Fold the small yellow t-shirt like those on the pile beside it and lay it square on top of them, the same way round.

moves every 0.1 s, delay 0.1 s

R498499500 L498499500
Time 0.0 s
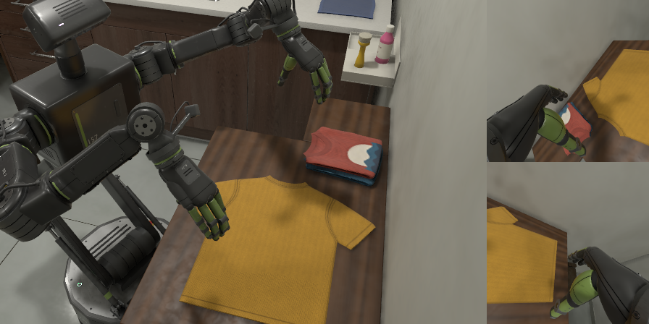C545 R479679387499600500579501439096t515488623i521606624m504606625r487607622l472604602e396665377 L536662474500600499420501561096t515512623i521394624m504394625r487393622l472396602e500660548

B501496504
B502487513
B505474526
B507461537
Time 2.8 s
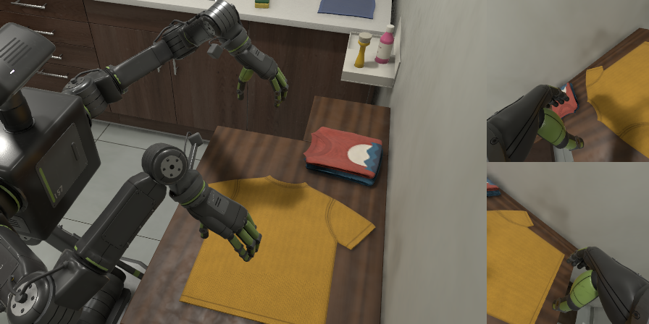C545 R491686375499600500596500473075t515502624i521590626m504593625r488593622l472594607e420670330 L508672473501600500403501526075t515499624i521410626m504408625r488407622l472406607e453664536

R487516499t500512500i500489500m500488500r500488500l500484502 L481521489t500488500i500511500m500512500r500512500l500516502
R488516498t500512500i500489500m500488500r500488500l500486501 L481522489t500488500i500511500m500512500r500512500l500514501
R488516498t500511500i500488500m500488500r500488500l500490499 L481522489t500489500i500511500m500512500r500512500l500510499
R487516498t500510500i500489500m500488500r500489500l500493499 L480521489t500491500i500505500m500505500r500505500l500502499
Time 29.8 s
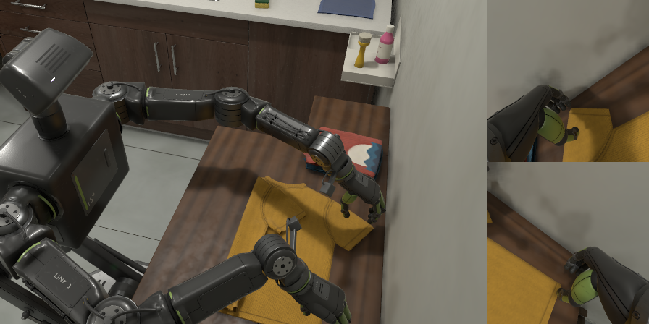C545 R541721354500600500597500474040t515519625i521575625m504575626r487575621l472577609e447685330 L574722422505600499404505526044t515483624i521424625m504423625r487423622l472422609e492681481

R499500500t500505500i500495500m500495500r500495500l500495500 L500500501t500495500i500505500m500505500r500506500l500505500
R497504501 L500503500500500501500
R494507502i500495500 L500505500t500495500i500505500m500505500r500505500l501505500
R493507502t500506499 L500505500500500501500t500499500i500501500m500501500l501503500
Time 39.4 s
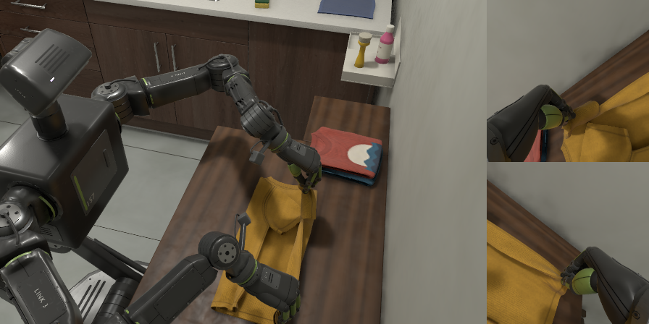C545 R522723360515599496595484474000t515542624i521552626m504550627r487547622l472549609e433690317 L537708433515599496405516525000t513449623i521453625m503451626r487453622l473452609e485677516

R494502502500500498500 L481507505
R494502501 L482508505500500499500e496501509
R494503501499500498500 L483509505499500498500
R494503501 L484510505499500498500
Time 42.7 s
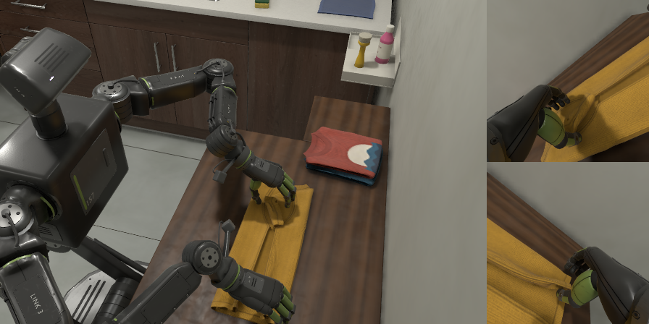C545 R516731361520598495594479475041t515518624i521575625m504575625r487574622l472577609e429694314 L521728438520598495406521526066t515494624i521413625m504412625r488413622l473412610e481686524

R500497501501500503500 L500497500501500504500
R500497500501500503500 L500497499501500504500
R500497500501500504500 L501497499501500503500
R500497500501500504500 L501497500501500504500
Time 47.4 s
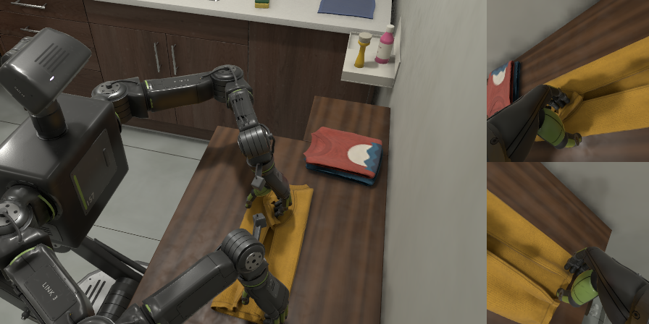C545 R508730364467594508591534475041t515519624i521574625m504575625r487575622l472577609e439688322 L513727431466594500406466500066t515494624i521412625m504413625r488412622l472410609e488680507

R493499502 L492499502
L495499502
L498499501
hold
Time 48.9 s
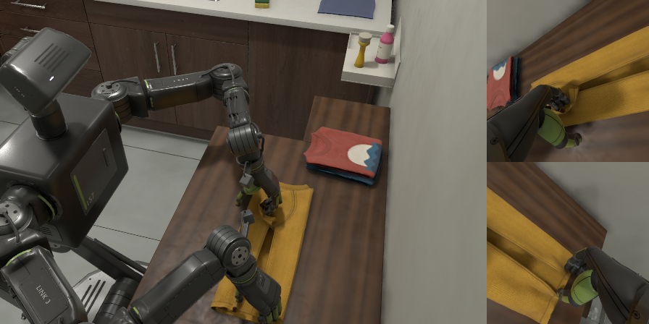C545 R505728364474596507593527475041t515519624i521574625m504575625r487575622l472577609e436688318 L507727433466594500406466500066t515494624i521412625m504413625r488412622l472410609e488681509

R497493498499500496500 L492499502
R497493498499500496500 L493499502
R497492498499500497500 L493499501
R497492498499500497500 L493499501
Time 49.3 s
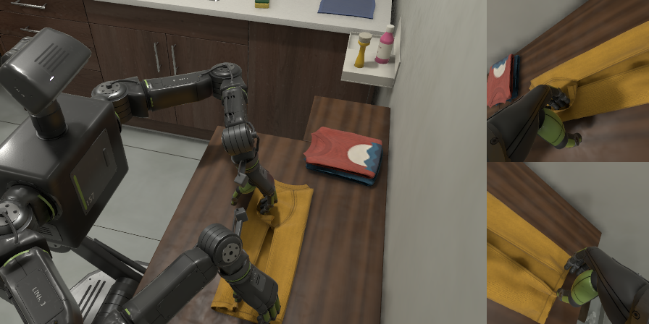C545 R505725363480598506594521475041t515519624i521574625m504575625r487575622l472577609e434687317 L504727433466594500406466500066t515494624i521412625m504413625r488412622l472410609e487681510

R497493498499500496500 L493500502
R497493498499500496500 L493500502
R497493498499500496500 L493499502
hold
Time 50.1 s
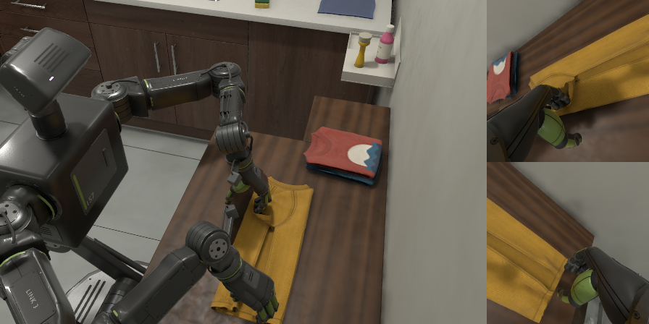C545 R504722361487599504596514474041t515519624i521574625m504575625r487575622l472577609e431686315 L501727434466594500406466500066t515494624i521412625m504413625r488412622l472410609e487681511

L496497500500500496500
L493495500500500492500
L492494501500500491500
L493494501500500491500
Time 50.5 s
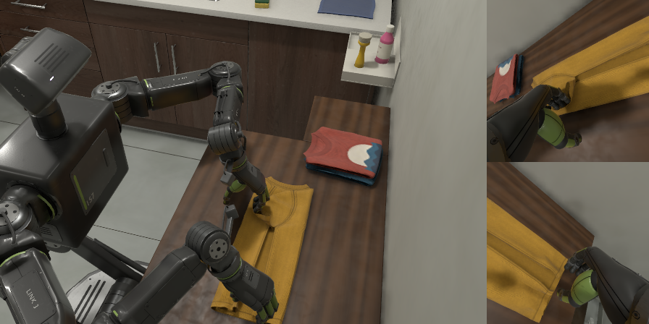C545 R504722361487599504596514474041t515519624i521574625m504575625r487575622l472577609e431686315 L499726434474597500403474500066t515494624i521412625m504413625r488412622l472410609e487680511

L494493501500501492500
L496492501500502493500
L497492502500502494500
L497492502500502494500
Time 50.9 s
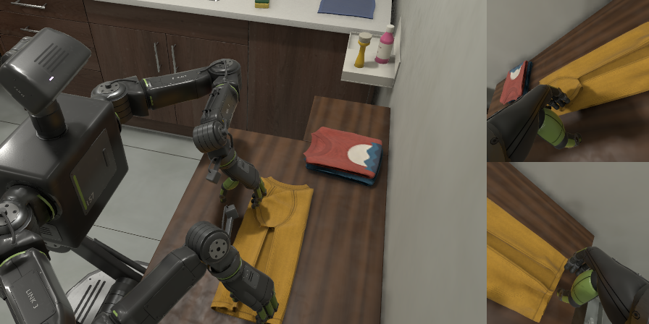C545 R504722361486599504596514474041t515519624i521574625m504575625r487575622l472577609e431686315 L498723435485599501401485502066t515494624i521412625m504413625r488412622l472410609e487678512

L497492502499502494500
L497492502499503495500
L500490504500505495500e497494508
L503489506500508496500e494492513
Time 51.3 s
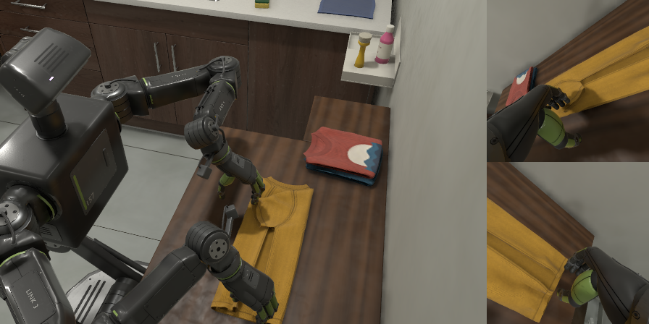C545 R504722361486599504596514474041t515519624i521574625m504575625r487575622l472577609e431686315 L498719436494600500400494508066t515494624i521412625m504413625r488412622l472410609e486676514

L505488508500509497500
L506488509499509498500
L506487508499509497500
L505489507500509497500
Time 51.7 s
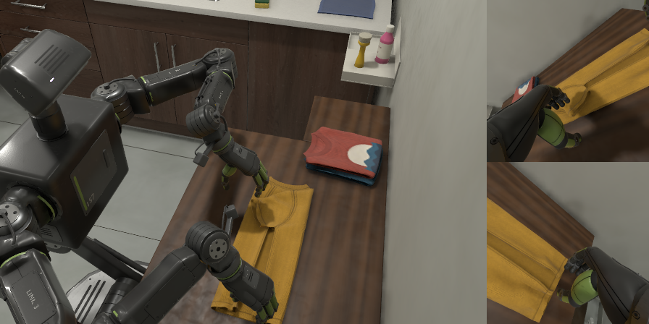C545 R504722361486599504596514474041t515519624i521574625m504575625r487575622l472577609e431686315 L501715439498600500402498521066t515494624i521412625m504413625r488412622l472410609e482675521

L502493504500505498500
L500497502
hold
hold
hold
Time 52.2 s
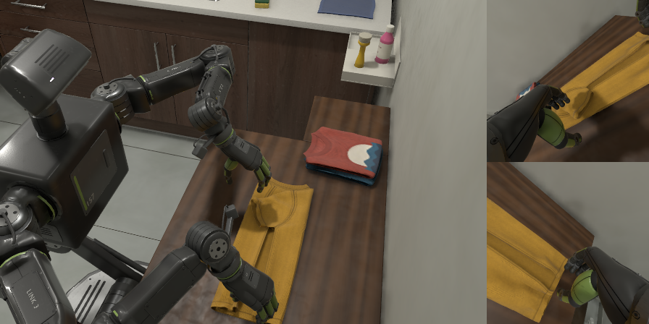C545 R504722361486599504596514474041t515519624i521574625m504575625r487575622l472577609e431687315 L502713440500600500403500526066t515494624i521412625m504413625r488412622l472410609e481674523

R499499502
R498501504502500500500
R497504508506501501500e500499500
R497506512509502502500
R496506515511502503500
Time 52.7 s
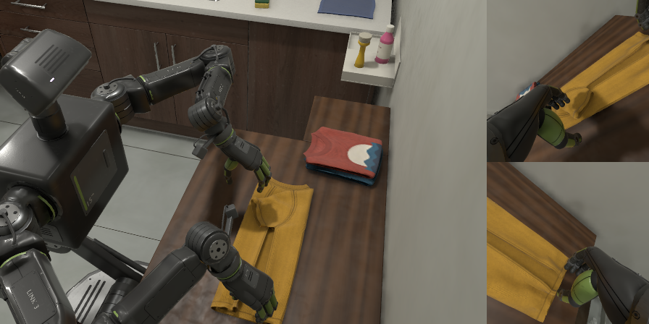C545 R503723364485598510595517474041t515519624i521574625m504575625r487575622l472577609e431687315 L502713440500600500403500526066t515494624i521412625m504413625r488412622l472410609e481675523

R495507520514503504500e498504499
R493509524518504504500e496504498
R492508527521506505500e496506498
R491508529523507508500e496509498
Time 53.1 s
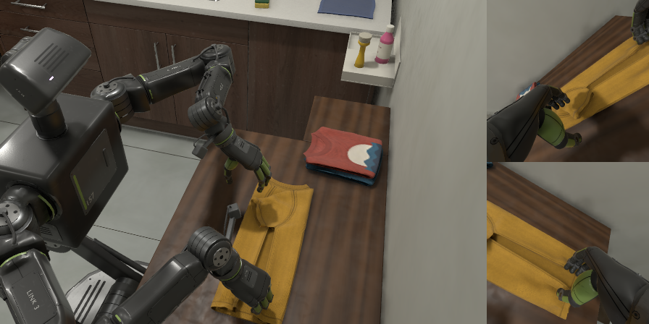C545 R501727374481592533592528475041t515519624i521574625m504575625r487575622l472577609e430689314 L502713440500600500403500526066t515494624i521412625m504413625r488412622l472410609e481674523

R491504532526509509500e496508498
R491500533528511511500e497509499
R491497533531513513500e495510498
R494493532533516516500e494511498
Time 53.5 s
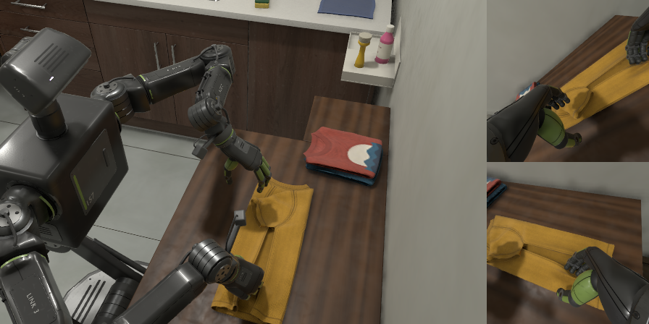C545 R497728390476568570583552478041t515519624i521574625m504575625r487575622l472577609e428693313 L502713440500600500403500526066t515494624i521412625m504413625r488412622l472410609e481674523

R496489529534518519500e494510498
R500485525536520521500e494510498
R505482519537522524500e493512498
R511479513538524526500e494511499
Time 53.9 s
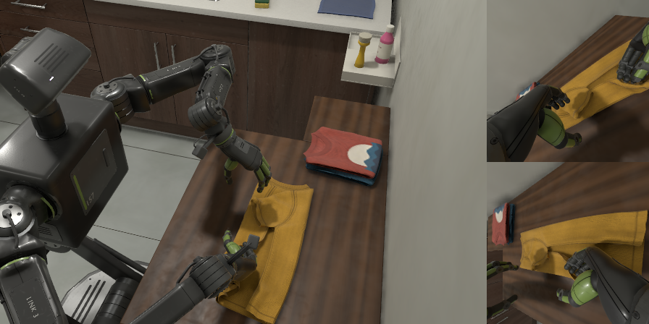C545 R497721403489516598557582493041t515519624i521574625m504575625r487575622l472577609e425698313 L502713440500600500403500526066t515494624i521412625m504413625r488412622l472410609e481674523

R517477506539526528500e494510499
R521478498539526530500e493512499
R525478490540526530500e494512500
R529478485541526530500e496511501
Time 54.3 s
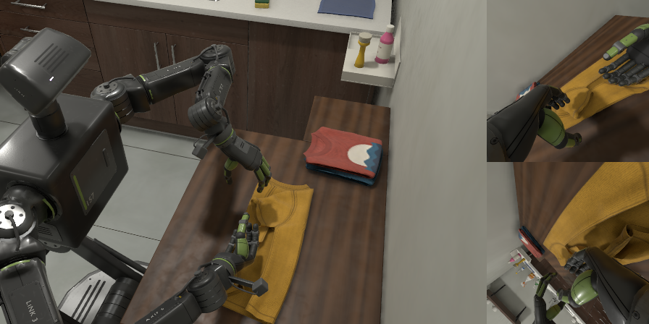C545 R507709404533463587522593531041t515519624i521574625m504575625r487575622l472577609e422702312 L502713440500600500403500526066t515494624i521412625m504413625r488412622l472410609e481674523

R530480480541526530500e499508502
R529482478541525530500e501507503
R526486477540524529500
R522490478538523529500
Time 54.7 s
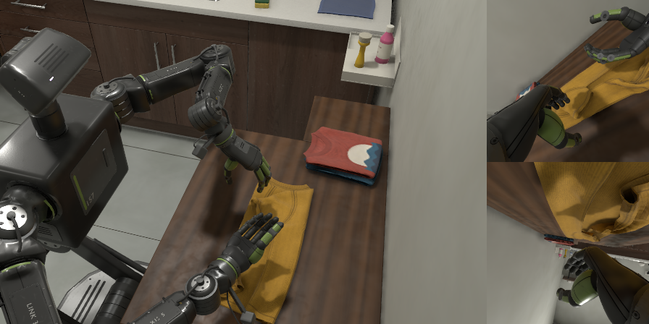C545 R523701394580451535506564577041t515519624i521574625m504575625r487575622l472577609e423706313 L502713440500600500403500526066t515494624i521412625m504413625r488412622l472410609e481674523

R517496479536522530500e506504505
R510502483533520530500e507504506
R504510487529518531500e506504505
R498516490526516531500e507501505
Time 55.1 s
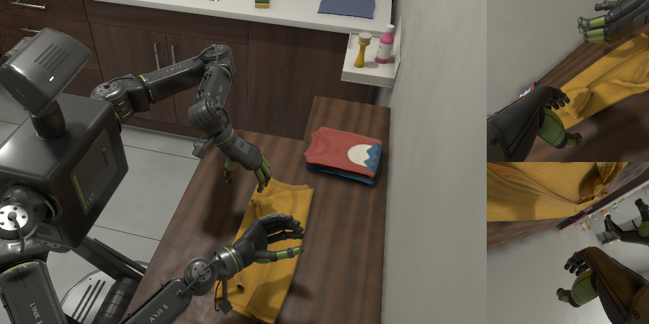C545 R530702383598488487515521597041t515519624i521574625m504575625r487575622l472577609e425707315 L502713440500600500403500526066t515494624i521412625m504413625r488412622l472410609e481674523

R492521492522514531500e505500503
R488523491517512531500e505497502
R484524491514510531500e504494501
R481523491511508530500e503493500
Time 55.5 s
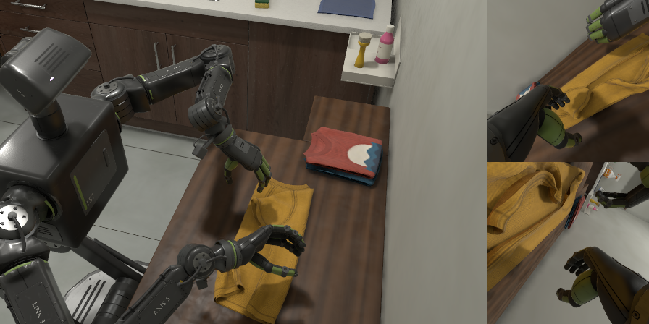C545 R526714379587540471530502595041t515519624i521574625m504575625r487575622l472577609e427706316 L502713440500600500403500526066t515494624i521412625m504413625r488412622l472410609e481674523

R479520490508506528500e502493499
R478517489507505527500
R477513490507503525500
R477508490507502523500
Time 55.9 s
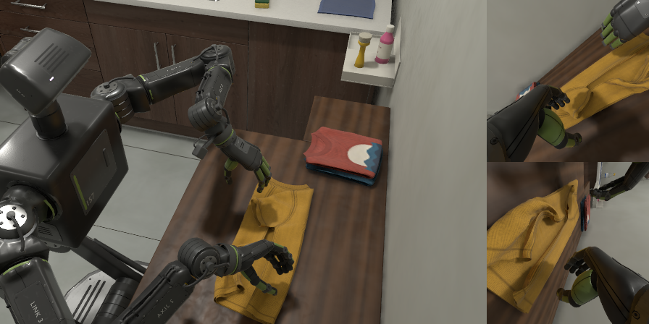C545 R516724374560575472538504592041t515519624i521574625m504575625r487575622l472577609e427702315 L502713440500600500403500526066t515494624i521412625m504413625r488412622l472410609e481674523

R477504491506501521500
R477500493506499520500
R478497495507498518500
R479495496507498516500e497492496
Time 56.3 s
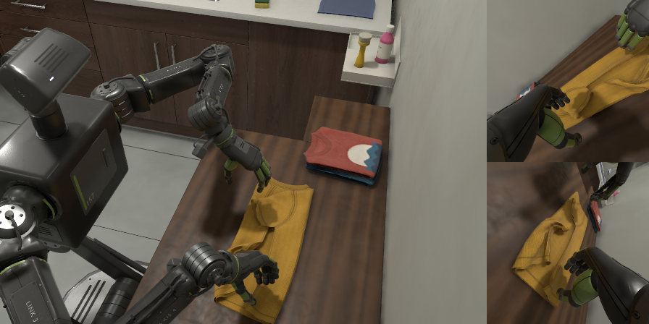C545 R506726371533592480536507593041t515519624i521574625m504575625r487575622l472577609e426699313 L502713440500600500403500526066t515494624i521412625m504413625r488412622l472410609e481674523

R480493497506498514500e498489496
R481491498506498513500
R482491498506497511500
R484491499505497509500
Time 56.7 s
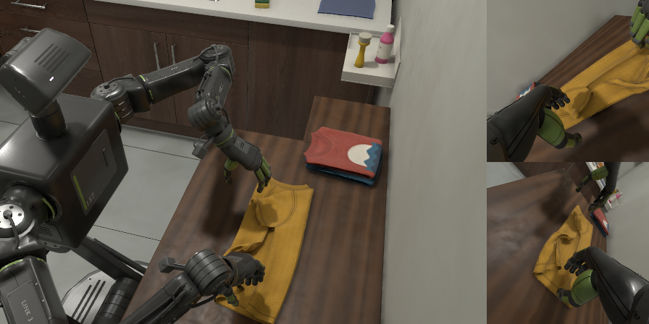C545 R496724370514599490531505595041t515519624i521574625m504575625r487575622l472577609e425696312 L502713440500600500403500526066t515494624i521412625m504413625r488412622l472410609e481674523

R487491499505498508500e498496498
R489491499504498507500e500494499
R491492500503498505500e500495499
R493494500503498503500
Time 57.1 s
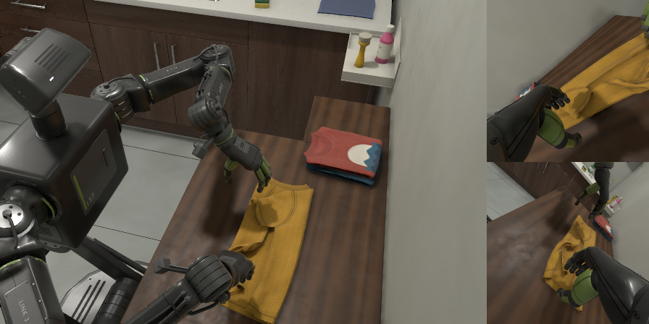C545 R491720370503600498527502596041t515519624i521574625m504575625r487575622l472577609e424694311 L502713440500600500403500526066t515494624i521412625m504413625r488412622l472410609e481674523

R495496500502499502500
hold
R499499501500500501500
hold
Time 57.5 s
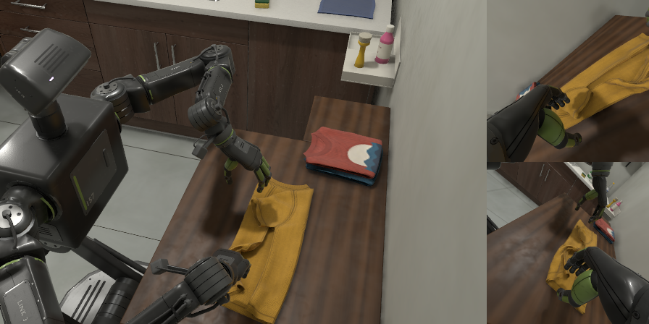C545 R489719370500600500526500596041t515519624i521574625m504575625r487575622l472577609e424694311 L502713440500600500403500526066t515494624i521412625m504413625r488412622l472410609e481674523

hold
hold
R501500503499507500500t500506500i500496500m500495500r500495500l500494500
R503501506499513500500
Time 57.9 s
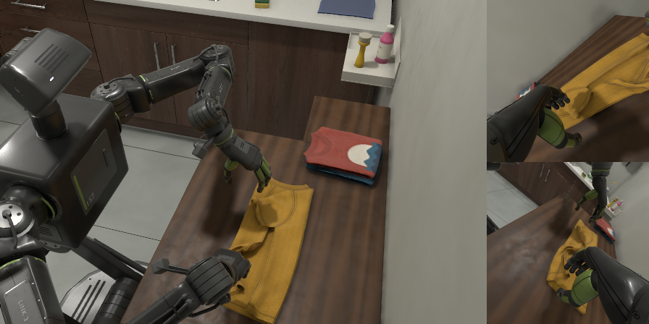C545 R490719370499600499530501595039t515520624i521573625m504574625r487574622l472576609e424694311 L502713440500600500403500526066t515494624i521412625m504413625r488412622l472410609e481674523

R504502507499516500500i500496500m500495500r500495500
R504502507499516500500t500501500i500501500m500499500
R504501506499516500500t501508498i500497499m500498499
R504501506499516501500t500501500i500498500m500499500
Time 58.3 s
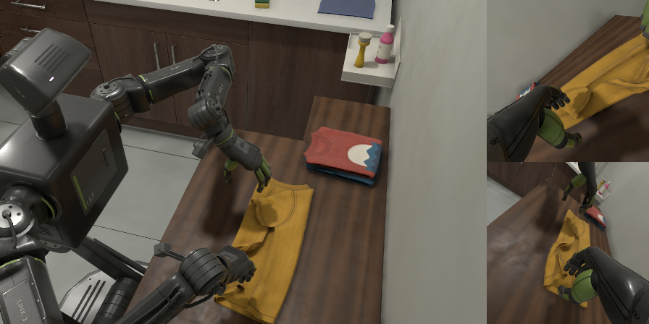C545 R492720373499600498552502585029t515526624i521571625m504569625r487569622l472571609e424693311 L502713440500600500403500526066t515494624i521412625m504413625r488412622l472410609e481674523

R504502507499516501500t500506499i500497500m500498500
R504502507498516500500t501512497i500494499m500496499
R504502507498516500500t500497500i500500501m500500501
R504502507499516501500m500501501
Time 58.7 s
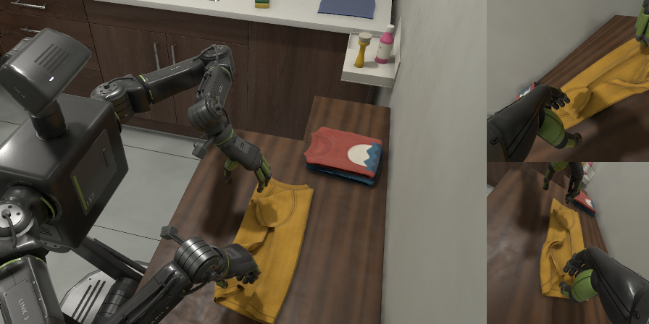C545 R494722376497600497571505570016t516534622i521565624m504566625r487569622l472571609e425693311 L502713440500600500403500526066t515494624i521412625m504413625r488412622l472410609e481674523

R504503506499515501500t499491502i500503501m500502501e506495503
R503503505499515501500
R502503504499515501500
R502504504500514501500
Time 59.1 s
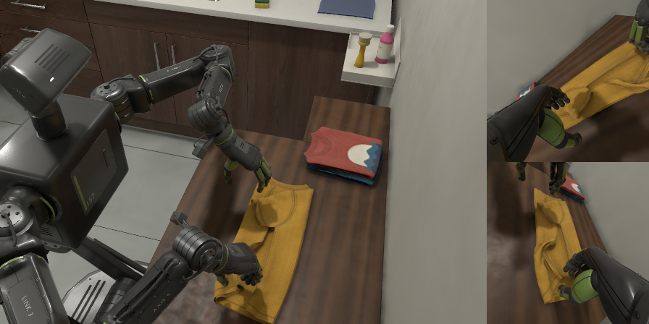C545 R495724378494600496585507552028t515525624i521568625m504568626r487569622l472571609e428691313 L502713440500600500403500526066t515494624i521412625m504413625r488412622l472410609e481674523

R502504504500514501500
R502503504499515501500
R502503504499515501500
R502503504499514501500
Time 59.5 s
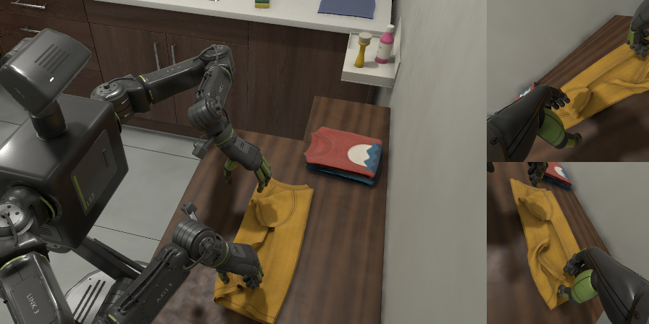C545 R497726380491600497594509531028t515525624i521568625m504568626r487569622l472571609e431691315 L502713440500600500403500526066t515494624i521412625m504413625r488412622l472410609e481674523

R502504504499514501500
R502504504499513501500
R501505502500508500500
R500506501500503500500
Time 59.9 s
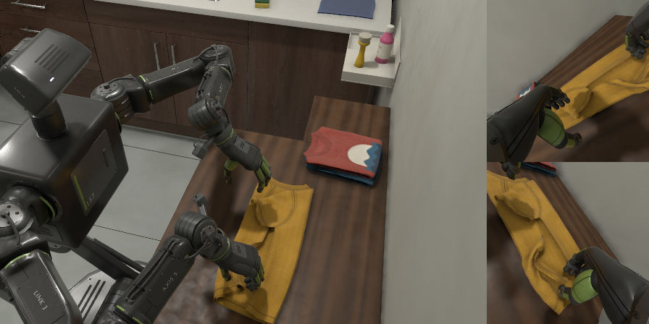C545 R498728381490599498598510514028t515525624i521568625m504568626r487569622l472571609e434692317 L502713440500600500403500526066t515494624i521412625m504413625r488412622l472410609e481674523

R499507500
R499507500
R499507500
R499506500
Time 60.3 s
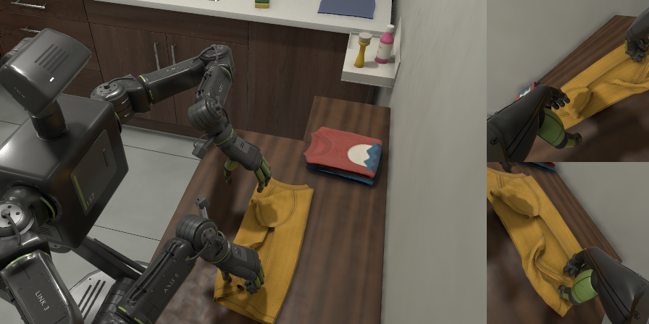C545 R498731381489599498598511514028t515525624i521568625m504568626r487569622l472571609e434694318 L502713440500600500403500526066t515494624i521412625m504413625r488412622l472410609e481674523

R499503500
hold
hold
Rt500505500i500495500m500494500r500495500l500495500
R500499500
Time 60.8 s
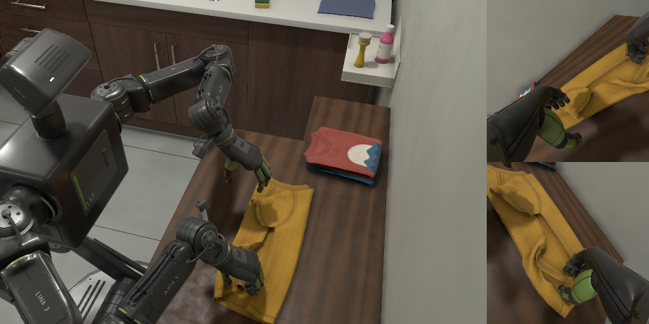C545 R498732381490599498598511514026t515526624i521567625m504567626r487568622l472570609e433694318 L502713440500600500403500526066t515494624i521412625m504413625r488412622l472410609e481674523

R501499500t500505500i500495500m500494500r500495500l500495500
R501499500t500504500i500494500m500494500r500495500l500495500
R501499500t500504500i500495500m500494500r500495500l500495500
R501499500t500504500i500494500m500494499r500495500l500495500
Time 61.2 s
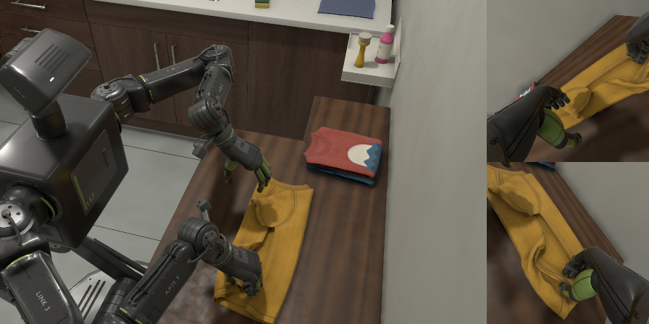C545 R499733381490599498598511514012t515532624i521560626m504559626r487561622l472563609e434694318 L502713440500600500403500526066t515494624i521412625m504413625r488412622l472410609e481674523

R501499500t500504500i500494500m500494499r500495500l500495500
R501499500t500504500i500494500m500494500r500495500l500495500
Rt500504500i500494500m500495500r500495500l500495500
Rt500504500i500494499m500495500r500495500l500495500
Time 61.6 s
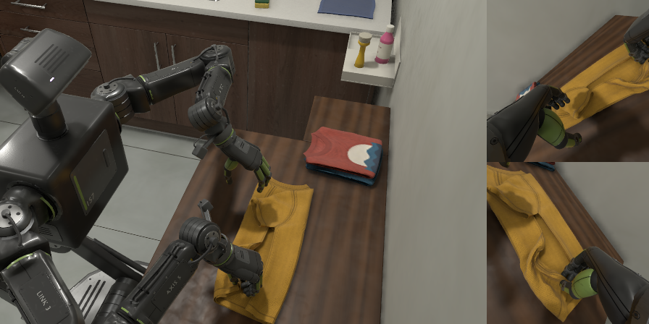C545 R499733381490599498598511514001t515537624i521553626m504552626r487555622l472557609e434694318 L502713440500600500403500526066t515494624i521412625m504413625r488412622l472410609e481674523

Rt500505500i500493498m500495500r500495500l500495500
Rt500506500r500494500l501495500
Rt500508499l501495500
Rt500509497m501497498
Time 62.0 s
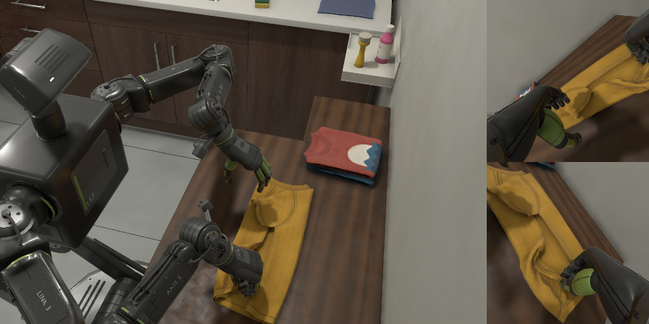C545 R499733381490599498598511514000t515538626i521551626m503549627r487548622l472551609e434694318 L502713440500600500403500526066t515494624i521412625m504413625r488412622l472410609e481674523

Rt501514495i499492497m501495497
Rt501518493i499489496m501494497
hold
hold
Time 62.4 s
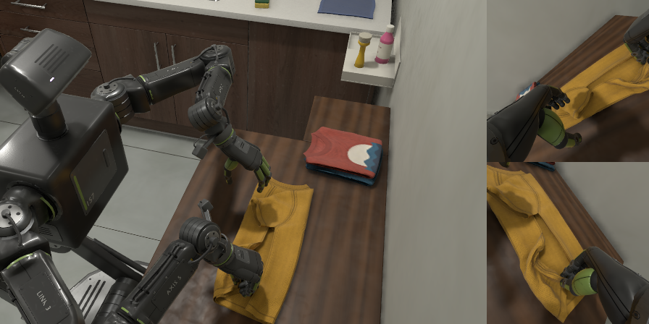C545 R499733381490599498598511514000t516539625i522551626m504548626r487547622l473549609e434694318 L502713440500600500403500526066t515494624i521412625m504413625r488412622l472410609e481674523

hold
R499497498500501500500
R500496496500503500500
R500495495500504500500
R500495495500504500500
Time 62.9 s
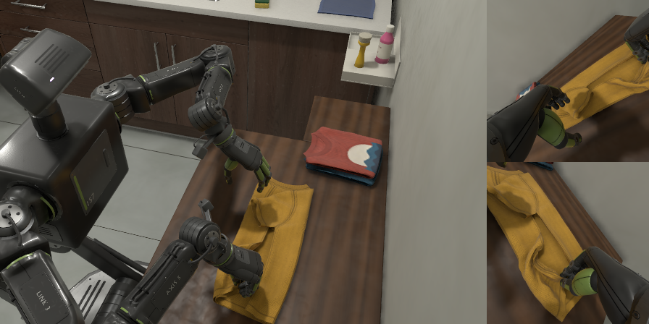C545 R500732380489599498599511511000t516539625i522551626m504548626r487547622l473549609e434694318 L502713440500600500403500526066t515494624i521412625m504413625r488412622l472410609e481674523

R500496494500504499500
R499498493500505499500
R499499493500505499500
R499499493500505499500t501518494
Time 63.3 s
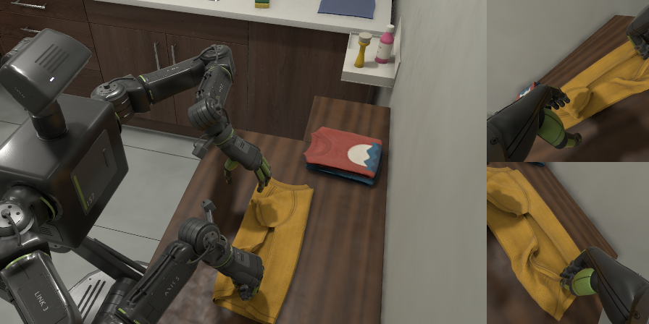C545 R500731377490599499599510504000t516539625i522551626m504548626r487547622l473549609e433694317 L502713440500600500403500526066t515494624i521412625m504413625r488412622l472410609e481674523

R499499493500505499500
R499499493500505499500
R498498493500505499500
R498498494500505499500
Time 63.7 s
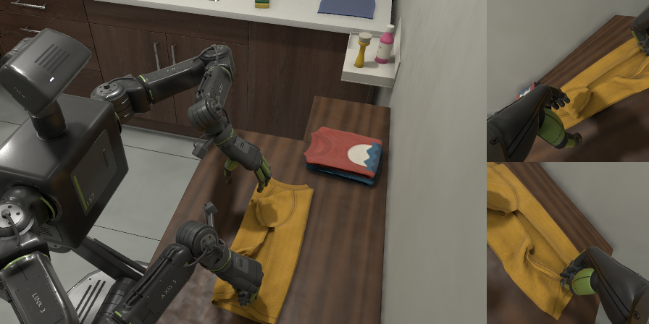C545 R500731374491600500600509496000t516539625i523551626m504548626r487547622l473549609e431694316 L502713440500600500403500526066t515494624i521412625m504413625r488412622l472410609e481674523

R499499494500505499500
R499499493499505499500
R499499493499505499500
R499499493500505499500
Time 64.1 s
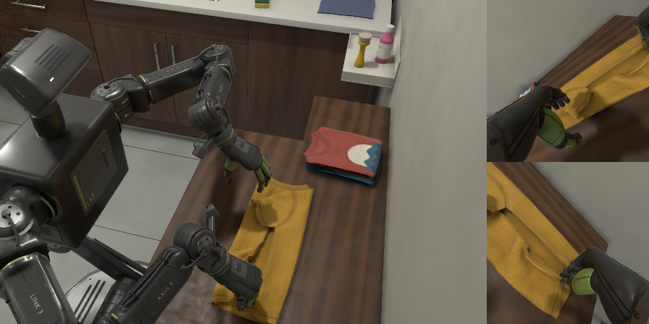C545 R500731371493600500599507489000t516539625i523551626m504548626r487547622l473549609e430694315 L502713440500600500403500526066t515494624i521412625m504413625r488412622l472410609e481674523

R499499493500505499500
R498499493500505499500
R498499493500505499500
R499499494500505499500e498496498
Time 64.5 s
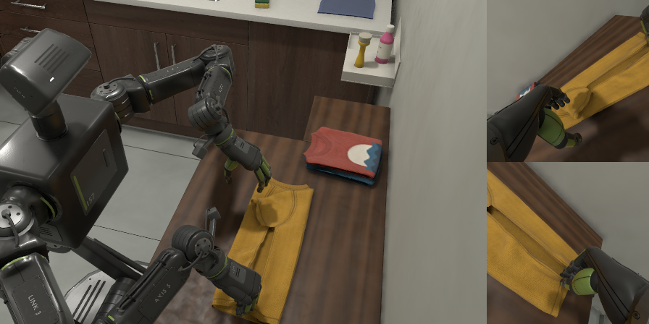C545 R499731368494600501598506481000t516539625i523551626m504548626r487547622l473549609e429694314 L502713440500600500403500526066t515494624i521412625m504413625r488412622l472410609e481674523

R499499497e499496499
hold
R499499500
hold
